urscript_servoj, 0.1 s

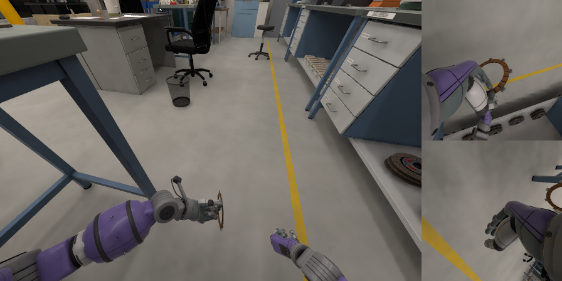R joints 44 45 -44 99 9 -33 -66, 493 -240 225, 73 -36 -58, -6 81 -58, 12, tips 13 23 124, 23 48 124, 7 52 124, -10 44 54. L joints 49 39 -40 109 57 -41 143, 492 22 356, 39 -92 -7, 3 -7 100, 2, tips 17 -34 107, 18 -57 108, 7 -44 64, -10 -42 57. Torso joints 24. Base. Head 14 45. Camera 285 19 894, 69 17 -70, 24 -97 0
servoj([0.7697, 0.7924, -0.7641, 1.7298, 0.1625, -0.5811, -1.1480]) # right
rq_move(223) # right
set_thumb([0.013, 0.023, 0.124]) # right
set_index([0.023, 0.048, 0.124]) # right
set_middle([0.007, 0.052, 0.124]) # right
set_ring([-0.010, 0.044, 0.054]) # right
servoj([0.8574, 0.6723, -0.7024, 1.9058, 0.9959, -0.7153, 2.4883]) # left
rq_move(249) # left
set_thumb([0.017, -0.034, 0.107]) # left
set_index([0.018, -0.057, 0.108]) # left
set_middle([0.007, -0.044, 0.064]) # left
set_ring([-0.010, -0.042, 0.057]) # left
set_torso([0.024])
set_base([0.000, 0.000, 0.0000])
set_head([0.2401, 0.7791])

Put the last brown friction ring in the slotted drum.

rq_move(224) # right
set_index([0.023, 0.047, 0.124]) # right
servoj([0.9166, 0.6172, -0.6961, 1.9086, 0.9418, -0.7856, 2.5671]) # left
rq_move(255) # left
set_thumb([0.017, -0.037, 0.105]) # left
set_index([0.019, -0.053, 0.105]) # left
set_ring([-0.010, -0.043, 0.057]) # left
